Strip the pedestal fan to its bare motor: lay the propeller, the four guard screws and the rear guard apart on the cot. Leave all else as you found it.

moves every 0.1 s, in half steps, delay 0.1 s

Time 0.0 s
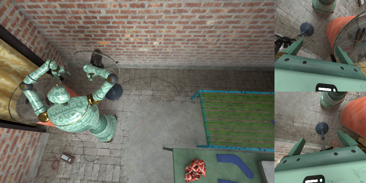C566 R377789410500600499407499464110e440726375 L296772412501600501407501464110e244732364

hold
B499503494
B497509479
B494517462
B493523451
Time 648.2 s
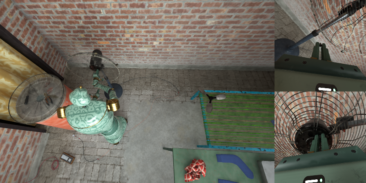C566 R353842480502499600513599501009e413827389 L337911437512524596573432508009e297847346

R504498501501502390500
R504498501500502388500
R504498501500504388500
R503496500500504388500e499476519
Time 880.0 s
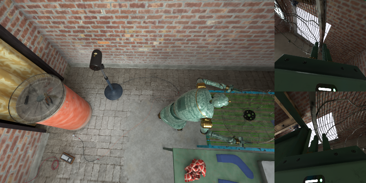C566 R826905253598484489508479598014e713941291 L836889415584478451552509585014e727919474

R498508493501504518500 L507510498505502514500
R499508492500504520500 L508512496504502515500
R499512492499504522500 L510516497504500518500
R499514492501504523500 L511518495506502519500
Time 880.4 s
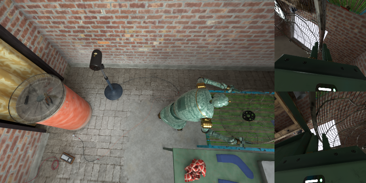C566 R826909252599500489511480597014e717941294 L839893414587491451549516585015e730916475

R499516492501504526500 L511522495505502521500
R501516496501502526500 L509524494504502522500
R500516493501500526500 L510526493505504524500
R499516494501500526500 L510526493505504524500
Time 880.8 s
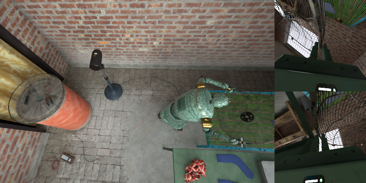C566 R827914250597521487516482597009e722938294 L842900413587509451545525586016e735911477

R499516494501500526500 L509526494504504522500
R501516496500500524500 L509526494504504522500
R502516494500500524500 L509524494504504522500
R502514494501500526500 L509524494502504524500
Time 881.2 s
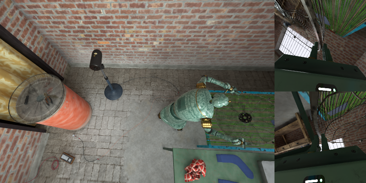C566 R827919249591540487520485597009e727935292 L845907412583527452539532586017e740906476

R501514496501500526500 L509524494502504524500
R501516496501500526500 L509524494504504522500
R501516496500498524500 L509524494502504521500
R501514496501498523500 L509524494501504523500
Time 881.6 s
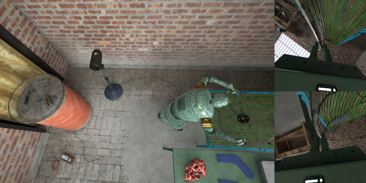C566 R828924248581558488523489597009e733931290 L849914411576544453532539587017e746902474

R501512496501500523500 L506526495501504523500
R502512497501500523500 L506524495500504520500
R502512497502500521500 L508524496500504520500
R502512497502498521500 L507524498500504520500
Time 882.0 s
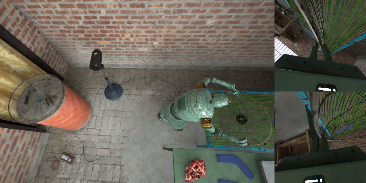C566 R829928247569572488524492597009e739926288 L851921410567558453524543587016e752900469

R502512497502498521500 L505522496500504517500
R502512497500500520500 L504522498500504517500
R502512497501500518500 L504520498500504517500
R502512497501500518500 L504520498501504516500
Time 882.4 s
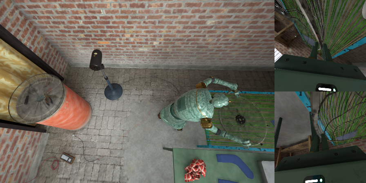C566 R830932247557582489525495597009e744921287 L853927409556568453517546587016e756899464

R501512498501500516500 L504520498499502514500
R501512498501500516500 L503520500499502514500
R501510498501500516500 L503518500501504513500
R501508498501500513500 L502518501500504510500
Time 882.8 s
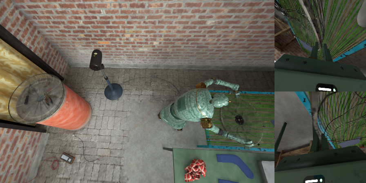C566 R831936246547588490525498597009e747917286 L854933409548574453512547587016e760898460

R500510500502500511500 L502516501499502509500
R500510500500500510500 L502514501499502509500
R498508499500498510500 L500512500500502507500
R500506497501498508500 L497512500500504507500
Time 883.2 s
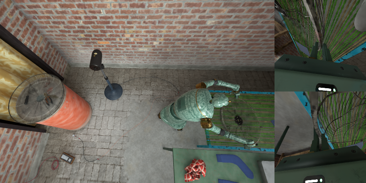C566 R831939246539592490526500597009e749914284 L856938408542578454508548587015e763897455

R498502499
L497496500498502499500
hold
hold
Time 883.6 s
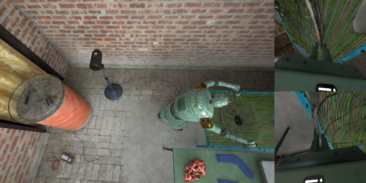C566 R832941246536593491525500597009e750912283 L856940408539579454506548588015e764897452

hold
R500494500 L497496500
R501496498 L500498500
R502500497 L501502498
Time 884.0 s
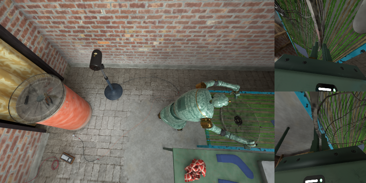C566 R832941246536593491525500597009e750912283 L856940408539579454506548588015e764897452

R504502498500500500500 L501502498
R504504498 L503504500
R507506498 L504506498
R508508496 L504508498
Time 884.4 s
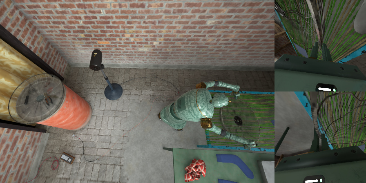C566 R834944246536593491525500597009e751911282 L857943408540579454506548588015e765898450

R511510495 L504510498
R511512495500498497500 L505510496498502496500
R511512495498498496500 L505512496498500493500
R511514495499498494500 L507514498498500493500
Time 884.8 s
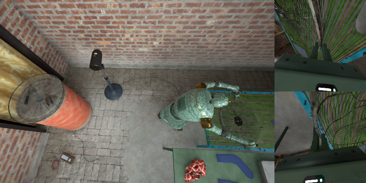C566 R836947245537592491524500597009e751910280 L859946407541579454506548588015e765898447

R511514495499500492500 L507516498497502490500
R512516494499500492500 L506516495497502490500
R514514495499498492500 L505518496495502489500
R512512497498498489500 L507516498497502488500
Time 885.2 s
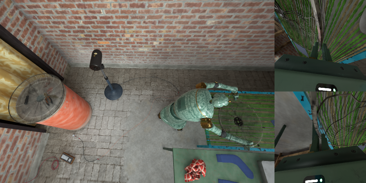C566 R840952244543590490524500597009e750910278 L861952406546575453508549587014e765902444

R512514497498498489500 L507518498497502488500
R511514495498500489500 L506516495497502488500
R511514495498500489500 L506514495497502488500
R510512497498498489500 L505514496497502488500
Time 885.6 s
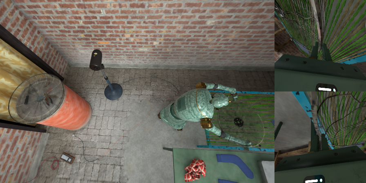C566 R843957243550586489523499597009e748912278 L863957405552571453512549586014e764905442

R511510495498498489500 L504514495497502488500
R508508496499500492500 L504510495498502489500
R507508498499500492500 L502510497497502490500
R506506499499500492500 L501508498497502490500
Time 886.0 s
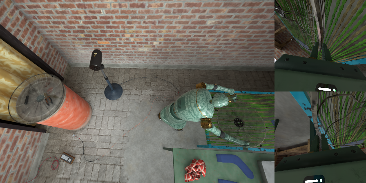C566 R845960242556582488523499597009e747913277 L865961405557566452515549586014e763907439

R506504499499498494500 L501506498499502492500
R506500499501498496500 L501500498
R503498500501500496500 L500498497499504494500
L498496499
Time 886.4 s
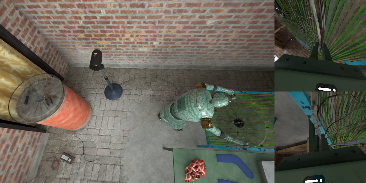C566 R847962241559580488522499598009e747913276 L866963404560564452516549586014e764908437

hold
hold
L496492499498504496500
hold
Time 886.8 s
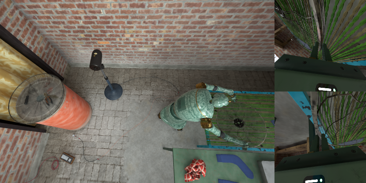C566 R847962241559580487522499597009e747913276 L866964404560564452517549586014e764908436

hold
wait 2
L496490499
L494488498
hold
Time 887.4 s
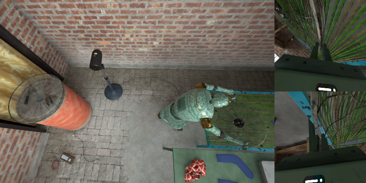C566 R847962241559580488522499597009e747913276 L866963404560564452517549586014e763908437

hold
hold
R497496500 L494494498
R497500500 L494498498
hold
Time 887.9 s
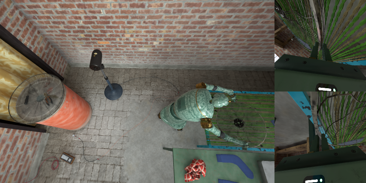C566 R847962241559580488522498597009e747913276 L866964404560564452517549586014e763908437

hold
hold
hold
R504500501 L503498500
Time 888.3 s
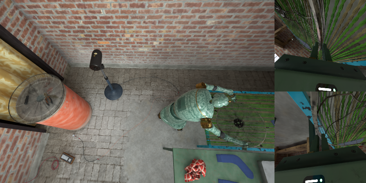C566 R847963241559580488522499597009e747913276 L866964404560564452517549586014e763908437

R509506501 L506504499
L504506498
R502500501
hold
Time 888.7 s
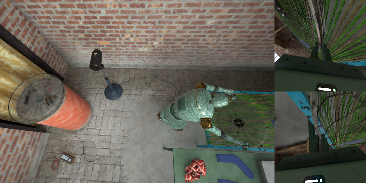C566 R848964241560579487523499597009e749910276 L867964404560563451518550585015e765906433

hold
R500498500 L496502499
R500494500 L496496499
hold
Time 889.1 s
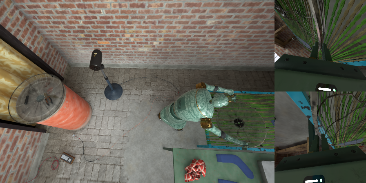C566 R848964241559579488522498597009e749911276 L867964404560563451517549585015e765907434

hold
R499494502
hold
R500498500500500500519 L497498498500502500518
hold
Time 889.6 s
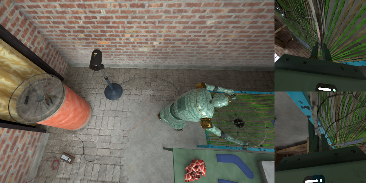C566 R848964241559580488522499597009e749910276 L867964404560563451517549585015e765906434

hold
hold
hold
hold
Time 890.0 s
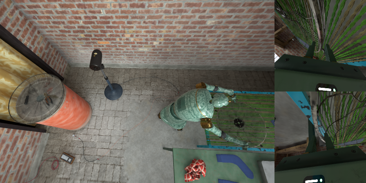C566 R848963241559580488522499597028e749910276 L867964404560563451518549585033e765906434

R497496500 L498494503
R490480503 L491480509
R484462505 L482466514
R478446506 L476450520e471506580
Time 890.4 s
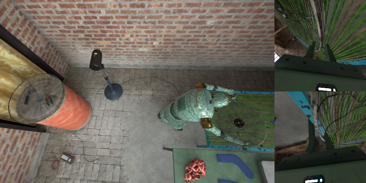C566 R846960242559580488522499597028e747914277 L865960406560563451518549585033e762909441

R474438506 L470440520
R465430511 L459434515500502503500
R455426517 L448434504505504506500
R443436530 L436444483512506511500
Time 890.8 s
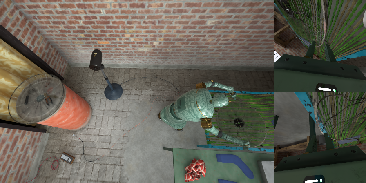C566 R840947244560579488522499598028e743919279 L858949409559565452518548586033e757908454

R432450539 L425456463515508516500
R427460546 L420462454519510519500
R425460549 L418462453520510520500
R424460551502502501500 L421462452519510521500
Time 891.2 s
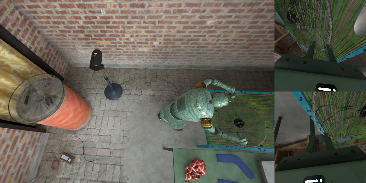C566 R823935254560579487522499598028e736929291 L840939400547578458518538591033e755901464

R427464546 L421462452519510521500
R454478529502500501500 L419462451520510520500
L419460451520512520500
L419460451519512521500
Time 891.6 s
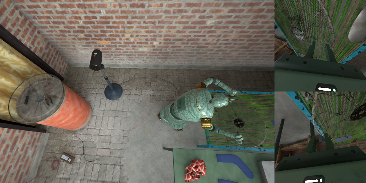C566 R813931260560579487522499597028e734932299 L822931389532589468520527594033e760894462

L419460451519510521500
L419458451522510521500
L419458451522510521500
L418458453519510521500
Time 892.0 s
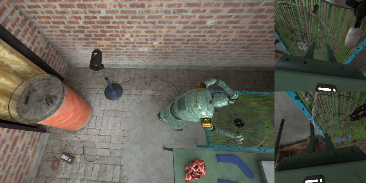C566 R813931260559580488522499597028e734932299 L807924380518596478522517596033e765887457

L420458454519510521500
L419458451520510520500
L419456451520510520500
L418456453519510521500
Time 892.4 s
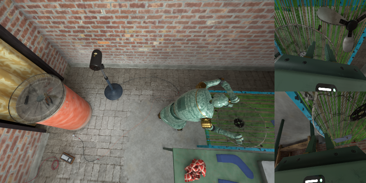C566 R813931260559580488522499597028e734932299 L790916370503600492527507596033e772874446

L425458458517510520500
L452472470512506514500
hold
hold
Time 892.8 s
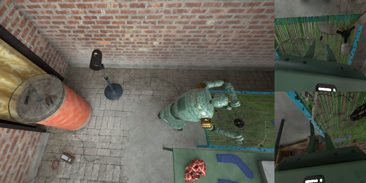C566 R813931260559579488522499597028e734932299 L777910363492600503532500595033e775862433

hold
L497498500
hold
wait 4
R500500500 L500502500
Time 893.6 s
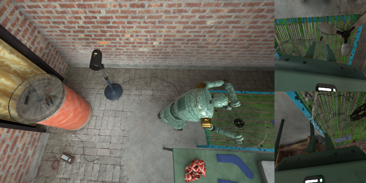C566 R813931260559580488522499597028e734932299 L777910363491600502532500595033e775862433

hold
L500500500
hold
hold
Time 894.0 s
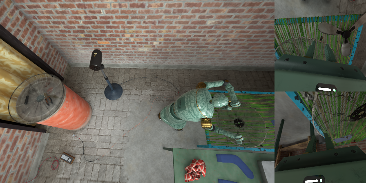C566 R814931260559580488522499597028e734932299 L777910363491600502532501595033e775862433

hold
hold
hold
hold
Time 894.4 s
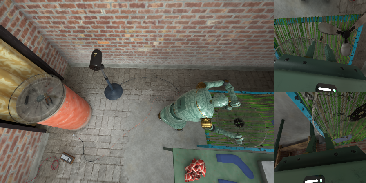C566 R814931260559580488522499597028e734932299 L777910363491600502532500595033e775862433

hold
hold
hold
hold
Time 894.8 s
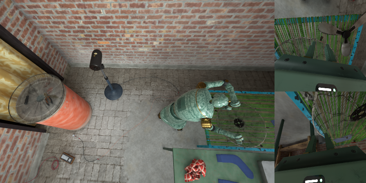C566 R814931260559580488522499597028e734932299 L777910363491600502532500595033e775862433

done
